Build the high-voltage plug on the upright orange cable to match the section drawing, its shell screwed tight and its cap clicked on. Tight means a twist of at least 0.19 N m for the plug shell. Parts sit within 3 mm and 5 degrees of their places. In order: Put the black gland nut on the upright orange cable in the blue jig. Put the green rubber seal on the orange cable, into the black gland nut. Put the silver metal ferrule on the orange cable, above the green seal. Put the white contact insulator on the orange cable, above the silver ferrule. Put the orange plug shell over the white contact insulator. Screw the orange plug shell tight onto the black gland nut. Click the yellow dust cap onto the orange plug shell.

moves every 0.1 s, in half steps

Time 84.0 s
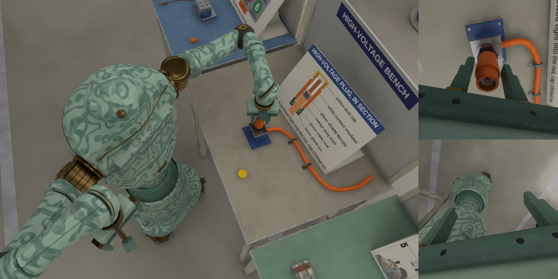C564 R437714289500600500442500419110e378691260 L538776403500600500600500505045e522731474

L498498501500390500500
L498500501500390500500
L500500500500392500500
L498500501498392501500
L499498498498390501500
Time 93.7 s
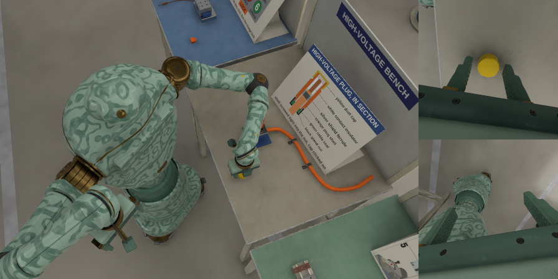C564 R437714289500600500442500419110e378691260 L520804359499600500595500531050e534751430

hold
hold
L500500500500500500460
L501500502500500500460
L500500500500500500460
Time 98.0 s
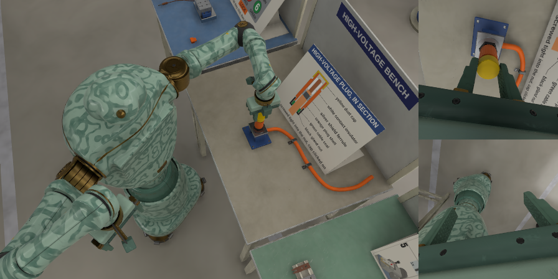C564 R437714289500600500442500419110e378691260 L537768403501600499595500531033e523728473

L499516503
hold
hold
L498510501
L498504501501500502514
L498502501
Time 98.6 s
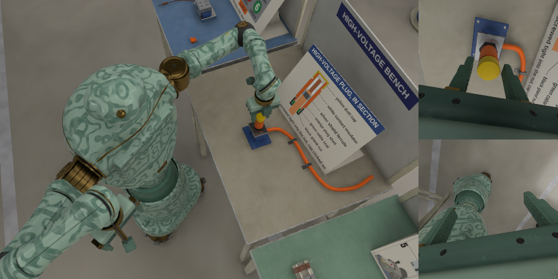C564 R437714289500600500442500419110e378691260 L537768403500600500595501531047e523728473

hold
hold
L498494501
L500482500
L498464501
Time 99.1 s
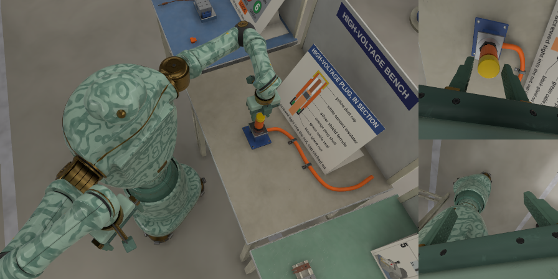C564 R437714289500600500442500419110e378691260 L537766403499600500595501531047e523727473

L491442500
L481428497
L469432494
L459442492
Re500500500 L462460493e502470490
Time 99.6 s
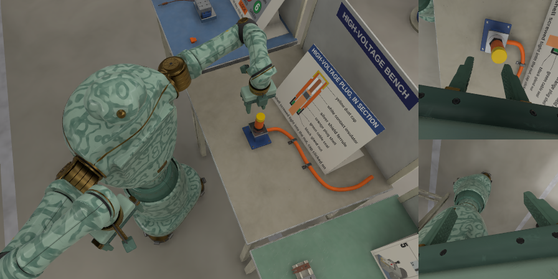C564 R437714289500600500442500419110e378691260 L530749402500600500595500531047e524721470

Re500500500 L472474495e497468497
L484486498e495476502
Le499494503
hold
hold
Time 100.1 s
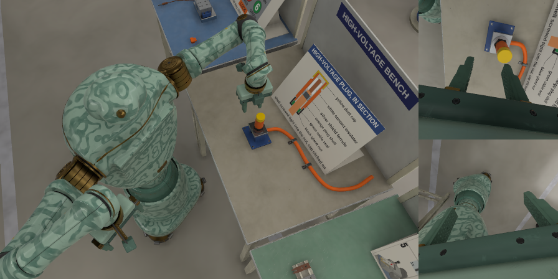C564 R437714289500600500442500419110e378691260 L528747401500600500595500531047e524717470

hold
hold
hold
hold
hold
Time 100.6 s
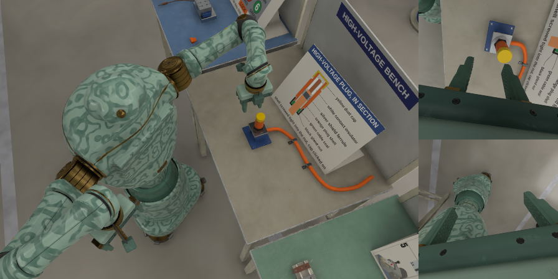C564 R437714289500600500442500419110e378691260 L528747401500600500595500531047e524717470

hold
hold
hold
hold
hold
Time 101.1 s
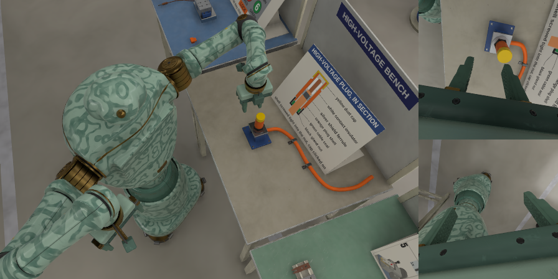C564 R437714289500600500442500419110e378691260 L528747401500600500595500531047e524717470

done
